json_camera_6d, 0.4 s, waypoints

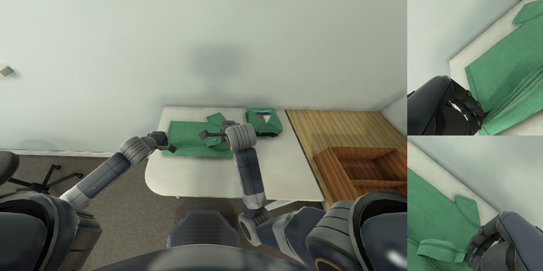R 90 13 607, 0 51 86, 3 -86 51, 0, tips 15 43 123, 21 55 125, 4 53 124, -13 50 122, -27 52 110. L -188 56 654, 1 51 86, -3 86 -51, 0, tips 15 -46 121, 21 -54 125, 4 -57 124, -12 -52 122, -27 -55 109. Base. Head 0 54. Camera 1420, 0 -59 -81
{"right": {"position": [0.090, 0.013, 0.607], "rotation": [-0.999, -0.028, 0.019, 0.033, -0.857, 0.513], "gripper": 0.000, "thumb": [0.015, 0.043, 0.123], "index": [0.021, 0.055, 0.125], "middle": [0.004, 0.053, 0.124], "ring": [-0.013, 0.050, 0.122], "little": [-0.027, 0.052, 0.110]}, "left": {"position": [-0.188, 0.056, 0.654], "rotation": [0.999, 0.026, -0.023, -0.035, 0.857, -0.514], "gripper": 0.000, "thumb": [0.015, -0.046, 0.121], "index": [0.021, -0.054, 0.125], "middle": [0.004, -0.057, 0.124], "ring": [-0.012, -0.052, 0.122], "little": [-0.027, -0.055, 0.109]}, "base": [0.000, 0.000, 0.000], "head": [0.000, 0.943]}

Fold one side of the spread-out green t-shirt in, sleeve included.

{"right": {"position": [0.090, 0.010, 0.611], "rotation": [-0.999, -0.028, 0.019, 0.034, -0.860, 0.509], "gripper": 0.000, "thumb": [0.017, 0.054, 0.118], "index": [0.020, 0.045, 0.121], "middle": [0.004, 0.052, 0.124], "ring": [-0.013, 0.050, 0.122], "little": [-0.027, 0.052, 0.110]}, "left": {"position": [-0.188, 0.054, 0.656], "rotation": [0.999, 0.026, -0.023, -0.034, 0.858, -0.512], "gripper": 0.000, "thumb": [0.017, -0.054, 0.118], "index": [0.020, -0.048, 0.122], "middle": [0.004, -0.055, 0.123], "ring": [-0.012, -0.052, 0.122], "little": [-0.027, -0.055, 0.109]}, "base": [0.000, 0.000, 0.000], "head": [-0.002, 0.943]}
